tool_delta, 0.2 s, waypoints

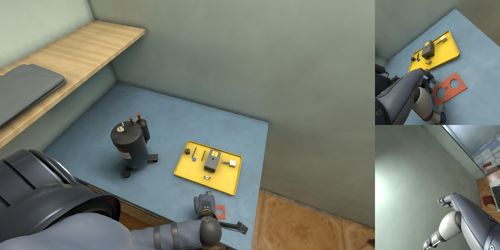R 488 -36 71, 20 6 98, 96 20 -21, 96, tips 15 -12 123, 21 106 124, 4 106 125, -13 107 122, -28 104 102. L 78 765 202, 0 100 0, -6 0 -100, 36, tips 15 -12 112, 15 -82 113, 6 -44 74, -10 -40 66, -22 -39 60. Base. Head 31 50. Camera 1598, 0 76 65, 100 0 0

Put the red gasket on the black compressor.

R499500500 L501499510499501499501t500500500i500500500m500500500r500500500l500500500 B500500501 E499500
